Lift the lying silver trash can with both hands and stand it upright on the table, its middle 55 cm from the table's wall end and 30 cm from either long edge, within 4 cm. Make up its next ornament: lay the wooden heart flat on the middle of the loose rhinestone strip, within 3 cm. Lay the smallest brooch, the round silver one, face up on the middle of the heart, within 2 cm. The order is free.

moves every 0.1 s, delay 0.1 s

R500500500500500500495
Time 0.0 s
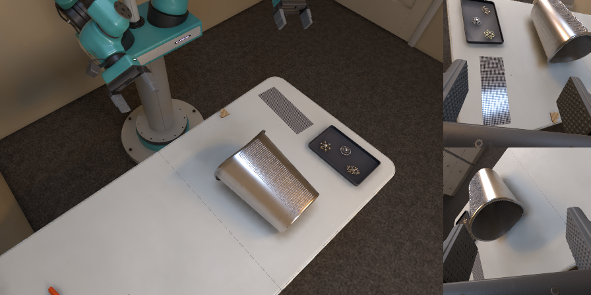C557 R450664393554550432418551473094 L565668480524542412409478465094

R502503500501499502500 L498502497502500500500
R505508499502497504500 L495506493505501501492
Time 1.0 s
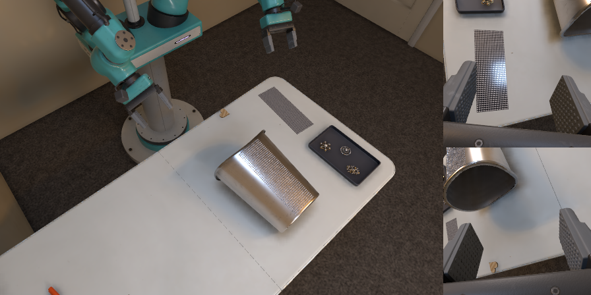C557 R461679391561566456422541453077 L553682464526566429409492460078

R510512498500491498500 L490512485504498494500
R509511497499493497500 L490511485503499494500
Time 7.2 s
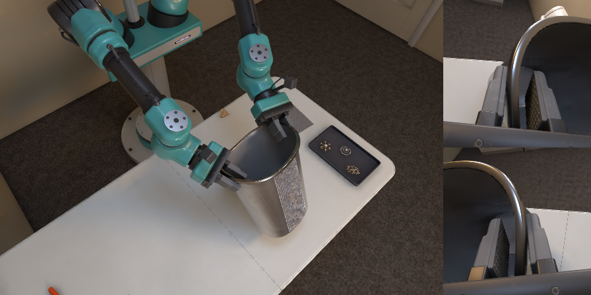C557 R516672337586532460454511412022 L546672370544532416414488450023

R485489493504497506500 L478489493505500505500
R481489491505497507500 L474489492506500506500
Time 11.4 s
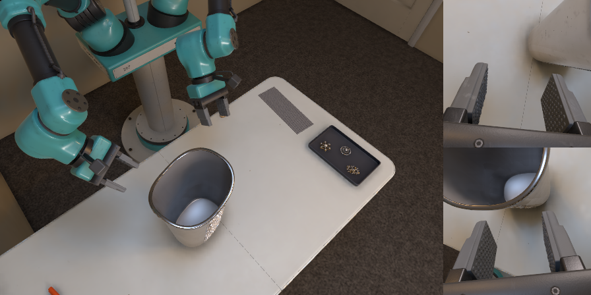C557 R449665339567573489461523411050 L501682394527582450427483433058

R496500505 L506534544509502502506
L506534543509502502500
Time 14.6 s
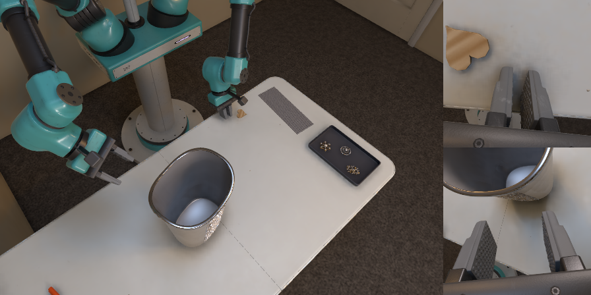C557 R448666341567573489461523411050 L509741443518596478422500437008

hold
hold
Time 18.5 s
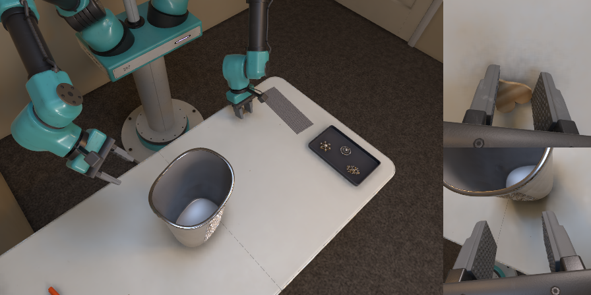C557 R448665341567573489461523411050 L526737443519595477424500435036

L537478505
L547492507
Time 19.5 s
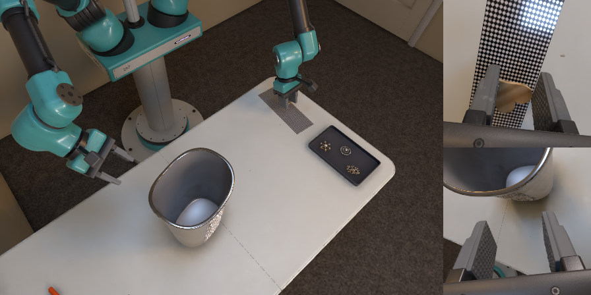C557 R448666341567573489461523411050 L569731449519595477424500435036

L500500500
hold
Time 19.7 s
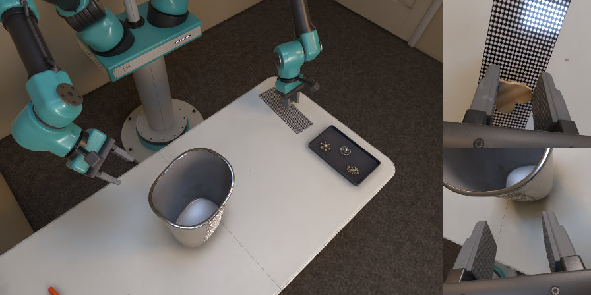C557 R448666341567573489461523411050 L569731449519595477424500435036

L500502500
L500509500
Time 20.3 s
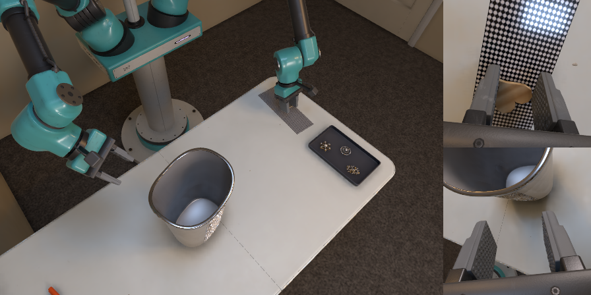C557 R448666341567573489461523411050 L569737449519595477424500435036

L500509499500500500516
L500506499
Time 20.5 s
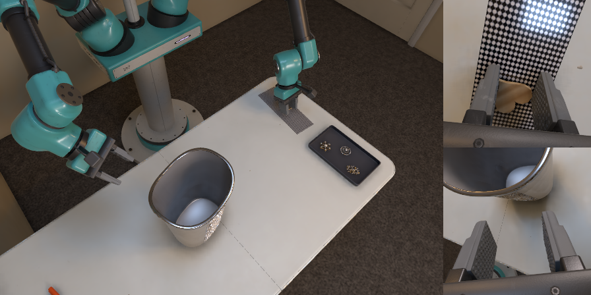C557 R448666341567573489461523411050 L569740449519595477424500435036

hold
hold
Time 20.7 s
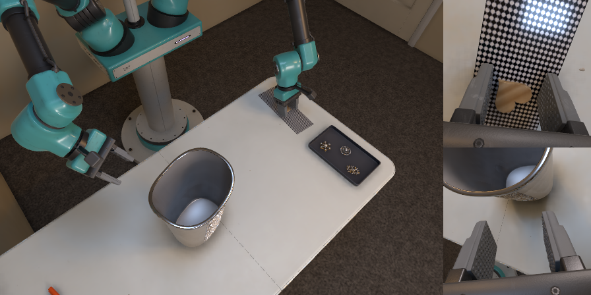C557 R448666341567573489461523411050 L569741449519595477424500435052

hold
hold
L500489500500500500504
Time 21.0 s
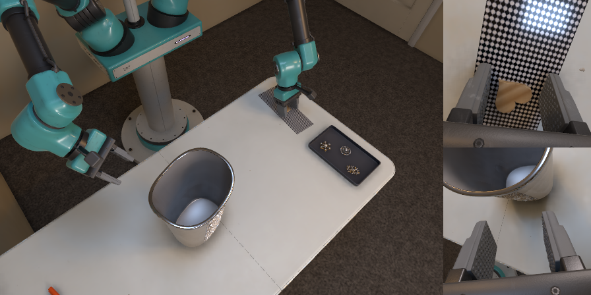C557 R448666341567573489461523411050 L569741449519595477424500435052

L501477499
L506469494499500499500
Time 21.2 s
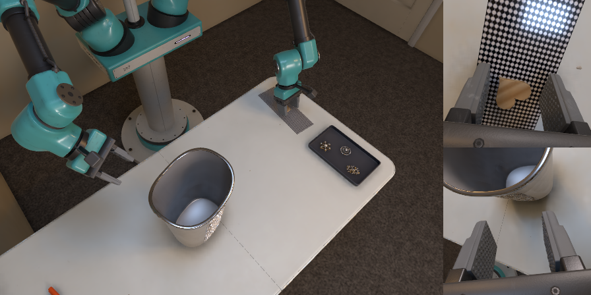C557 R448666341567573489461523411050 L569737449519595477424500435056

L514469487498500498500
L525476476495499495500
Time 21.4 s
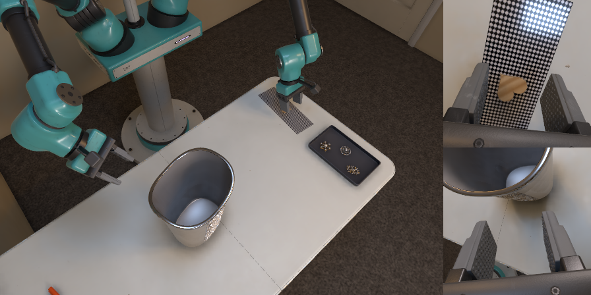C557 R448665341567573489461523411050 L571731447520595476424500435056

L534488467492499493508
L538494463490499492500
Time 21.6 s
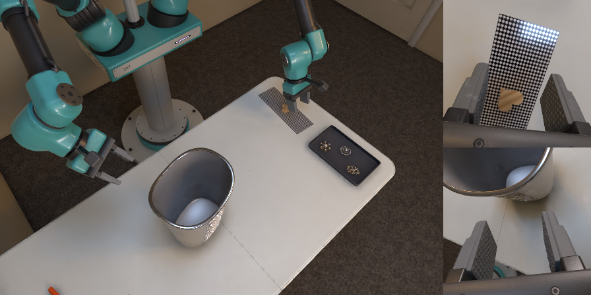C557 R448666341567573489461523411050 L577726441524593472424500435061

L539495463490499491500
L539495462489499489500
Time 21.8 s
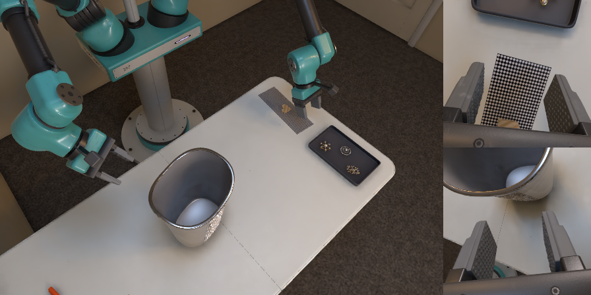C557 R448666341567573489461523411050 L586725433530589465425500434064

L540496462488498489500
L540497463488498490500
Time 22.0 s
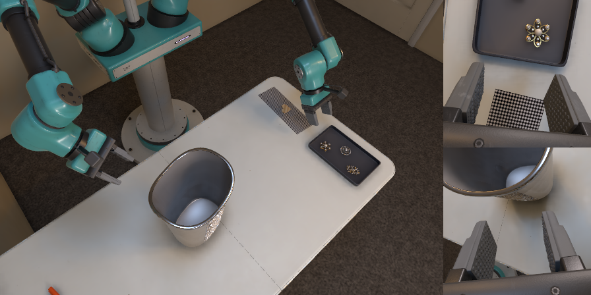C557 R448666341567574489461523411050 L594724425537583459425500434064

L538498464489499490500
L535501467490499491500
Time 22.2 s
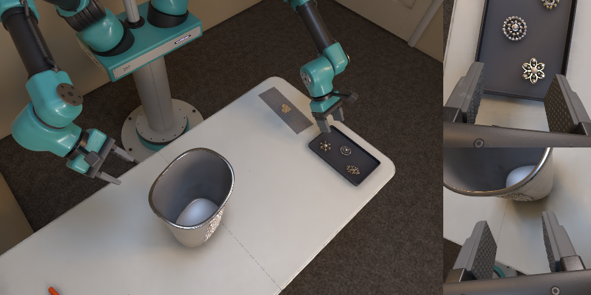C557 R448666341567574489461523411050 L603723417543576452426500433064

L531505471492499493500
L524507477494500495500
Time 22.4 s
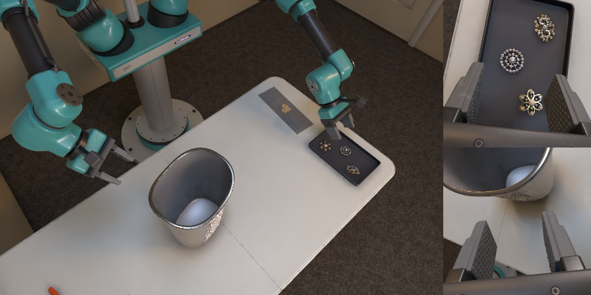C557 R448666341567574489461523411050 L610723410548571448426500432064

L516506484496500496500
L509503492
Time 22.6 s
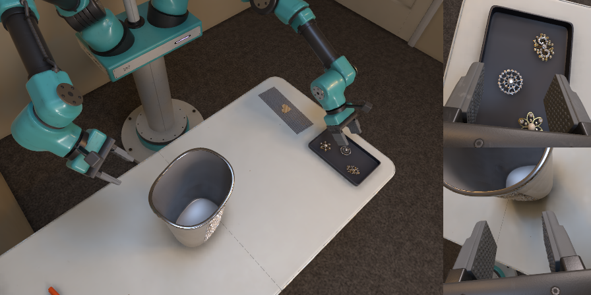C557 R448666341567574489461523411050 L615725405550567445426500432064

hold
hold
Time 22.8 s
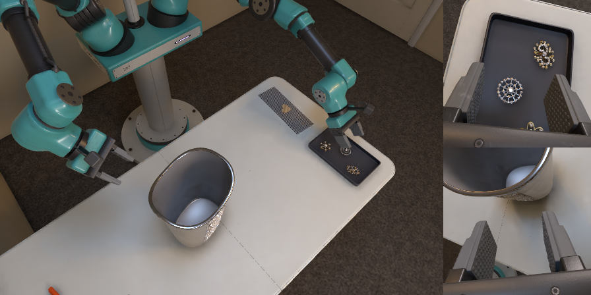C557 R448666341567573489461523411050 L616725404551566445427500432064

L500501500
hold
hold
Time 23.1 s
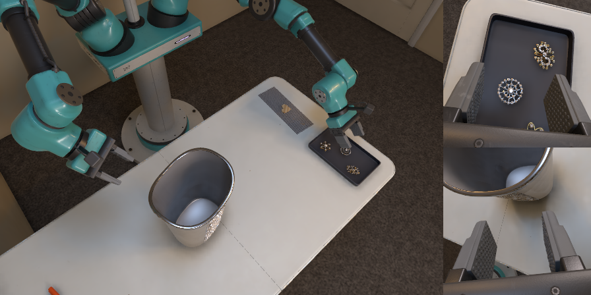C557 R448666341567573489461523411050 L616725404551566445427500432064

L502511498500500500488
L503521496
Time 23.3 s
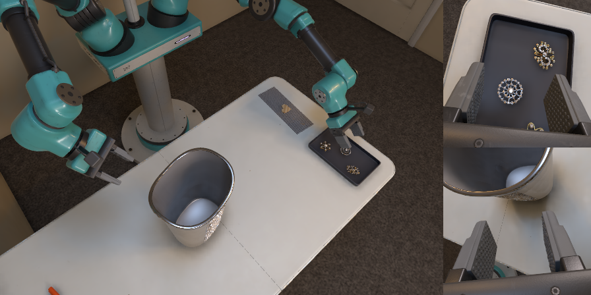C557 R448665341567573489461523411050 L616726404551566445427500432064

L503526497
L503522497
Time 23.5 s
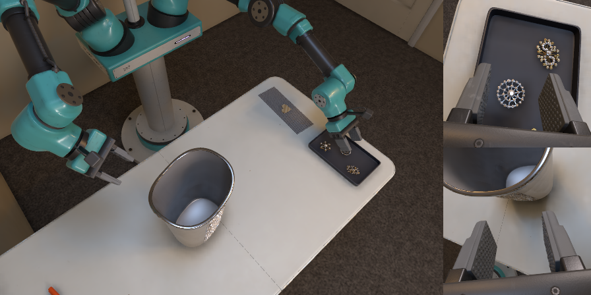C557 R448666341567573489461523411050 L617731403551566445427500432052

L502518498
L500512499
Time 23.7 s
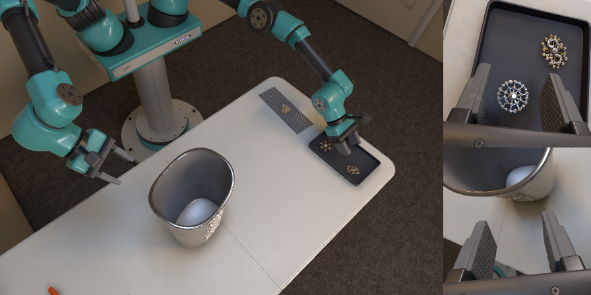C557 R448666341567573489461523411050 L618736402551566445427500432052

L500507500
hold
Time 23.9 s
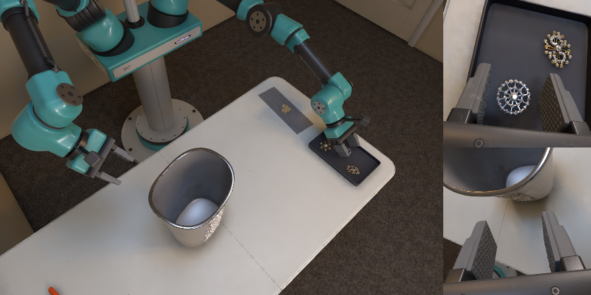C557 R448666341567573489461523411050 L618738402551566445427500432052

hold
L500500500500500500460
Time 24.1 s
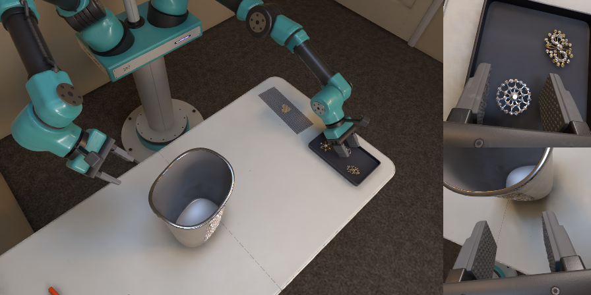C557 R448666341567573489461523411050 L618739402551566445427500432052

L500500500500500500460
L500500500500500500460
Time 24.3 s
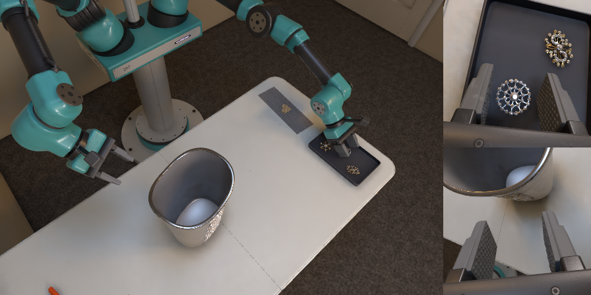C557 R448666341567573489461523411050 L618739402551566445427500432043

L500500500500500500461
hold
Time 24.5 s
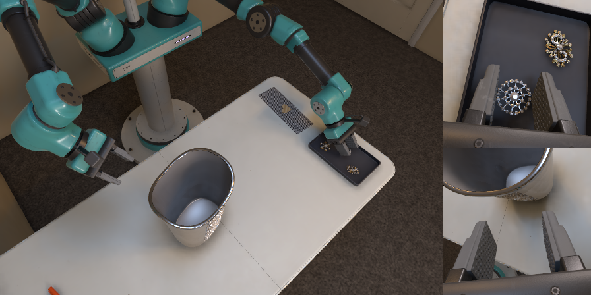C557 R448666341567573489461523411050 L618739402551566445427500432036

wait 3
L499490501
L497479502
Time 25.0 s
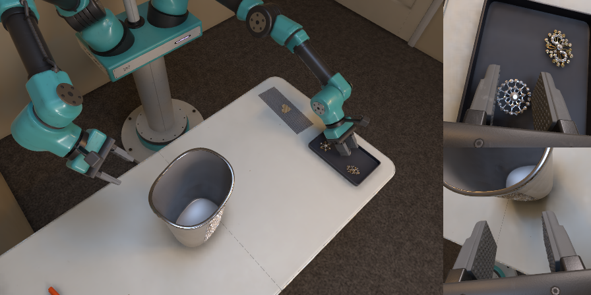C557 R448666341567573489461523411050 L618738402551566445427500432036

L494466506
L489463511
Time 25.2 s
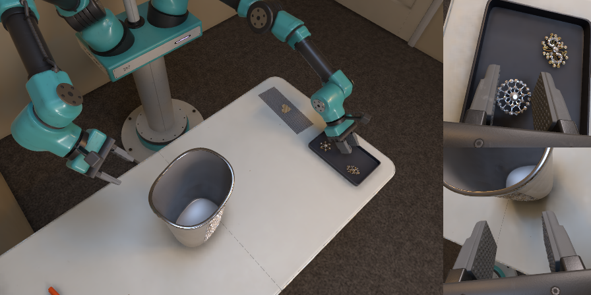C557 R448666341567573489461523411050 L617734403551566445427500432036

L480470521
L472485528
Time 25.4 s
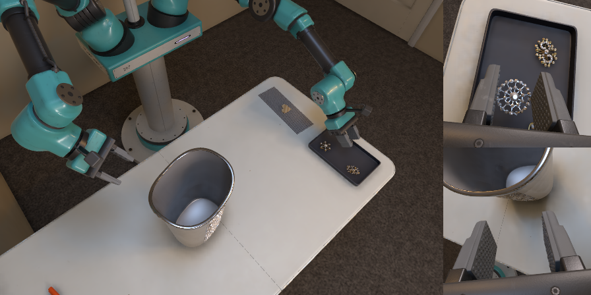C557 R448665341567573489461523411050 L615725405551565445427500432036

L469493531
L470499530
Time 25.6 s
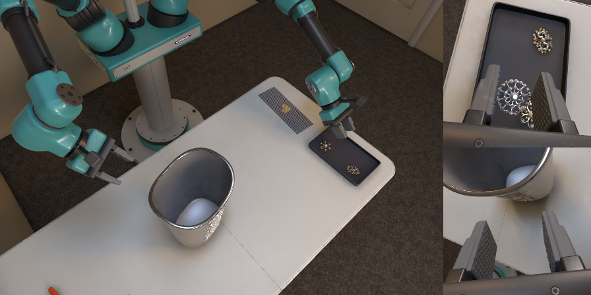C557 R448665341567573489461523411050 L609722411551565444427500432036

L472501529
L472501527
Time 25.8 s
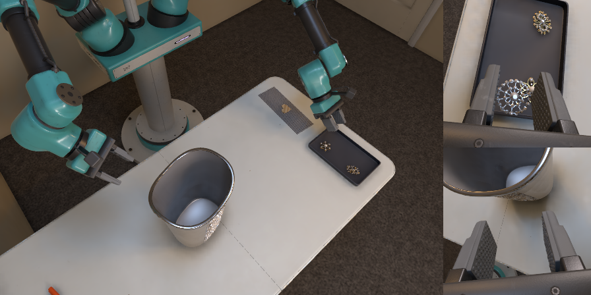C557 R448666341567573489461523411050 L603721418551565444426500432036

L472501527
L473501528
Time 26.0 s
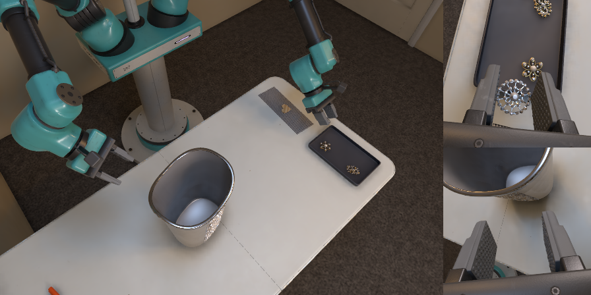C557 R448666341567573489461523411050 L596721424551565444426500433036

L473501528
L470502531
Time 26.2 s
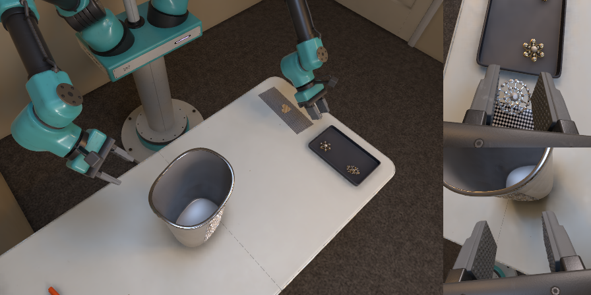C557 R448666341567573489461523411050 L590721430551565444426500433036

L466502535
L466502534
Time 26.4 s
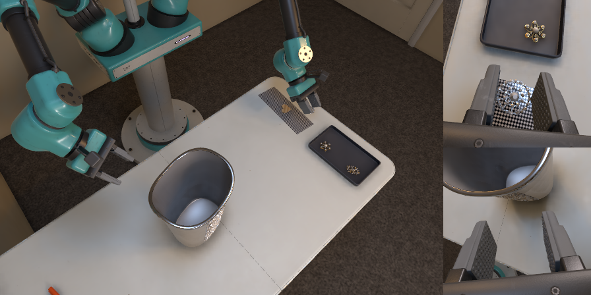C557 R448666341567573489461523411050 L584721437551566444426500433036

L468504532
L474504526
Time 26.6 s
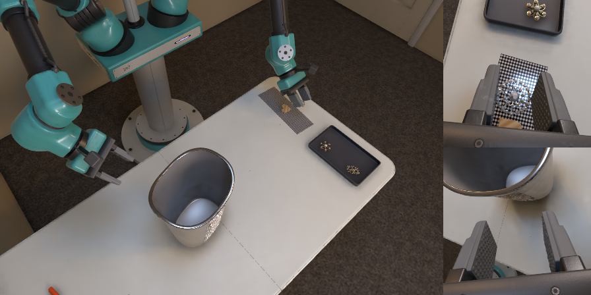C557 R448666341567573489461523411050 L575721446551566444426500432036

L482503519
L490503511
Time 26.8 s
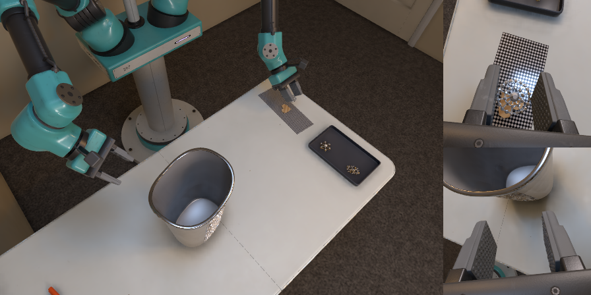C557 R448666341567573489461523411050 L570722450551566444426500432036

L496502503
hold
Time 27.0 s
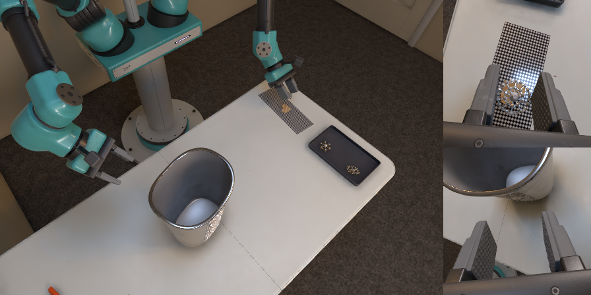C557 R448666341567573489461523411050 L568722453551566444426500432036

hold
L502509499
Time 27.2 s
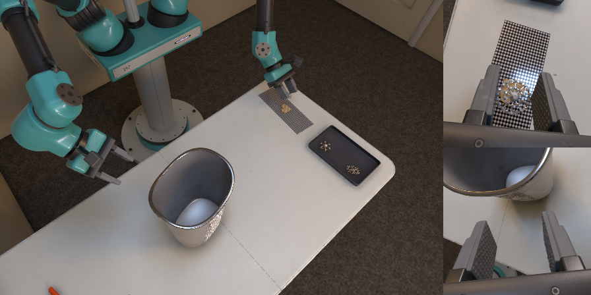C557 R448666341567573489461523411050 L568722453551566445426500432036

L503517497
L503523495
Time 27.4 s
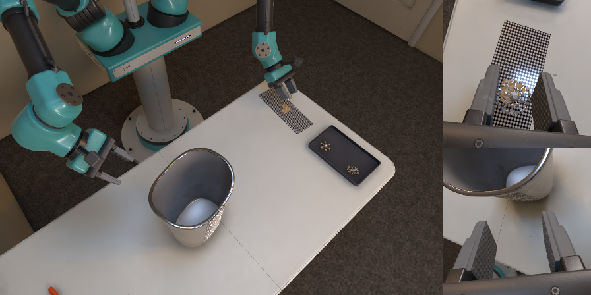C557 R448665341567573489461523411050 L568724453551566445427500432036

L504524495
L503521497
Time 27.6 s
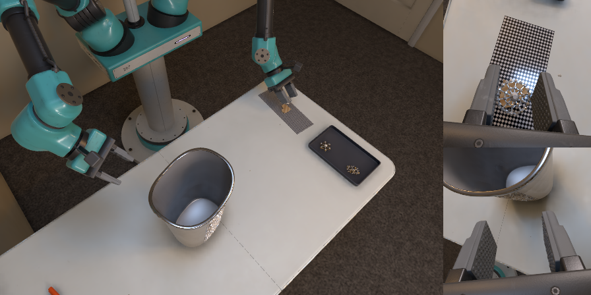C557 R448665341567573489461523411050 L568729452551566445426500432036

L502515499
L501510499
